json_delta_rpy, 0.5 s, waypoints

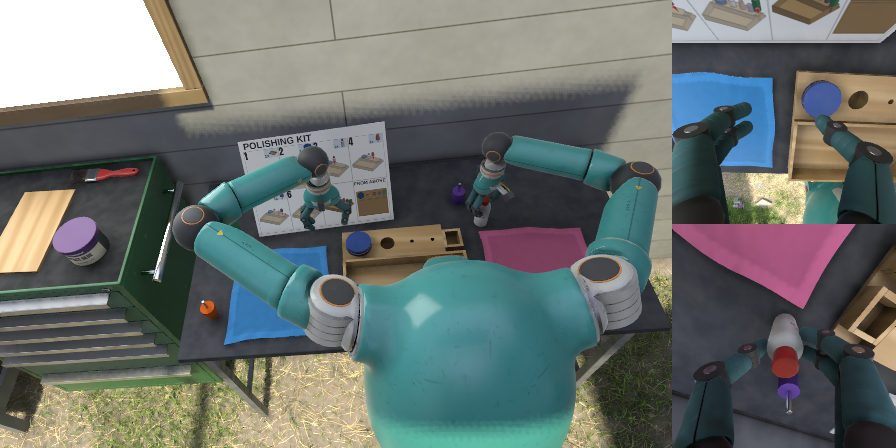R 472 -168 75, 0 -1 -100, -50 86 0, 32, tips 0 -25 146, 12 24 147, -12 24 147. L 405 271 157, 0 -1 -100, 0 -100 1, 70, tips 0 44 145, 12 -43 146, -12 -43 146. Base. Camera -321 149 1141, 59 8 -81, -2 -99 -12

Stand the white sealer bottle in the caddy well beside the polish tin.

{"right": {"position": {"x": -0.1, "y": -0.1, "z": -0.6}, "rotation": {"roll": -0.5, "pitch": 0.0, "yaw": 0.0}, "grip": 0.12, "thumb": {"thumb_x": 0.0, "thumb_y": 12.1, "thumb_z": -4.1}, "index": {"index_x": 0.0, "index_y": -9.7, "index_z": -2.6}, "middle": {"middle_x": 0.0, "middle_y": -9.1, "middle_z": -3.0}}, "left": {"position": {"x": 4.0, "y": 46.2, "z": 36.7}, "rotation": {"roll": 0.5, "pitch": -0.1, "yaw": 0.2}, "grip": 0.54, "thumb": {"thumb_x": 0.0, "thumb_y": -0.7, "thumb_z": 0.0}, "index": {"index_x": 0.0, "index_y": 1.0, "index_z": 0.0}, "middle": {"middle_x": 0.0, "middle_y": 1.0, "middle_z": 0.0}}, "base": {"forward": -0.7, "left": -0.2, "turn_left": 0.0}}
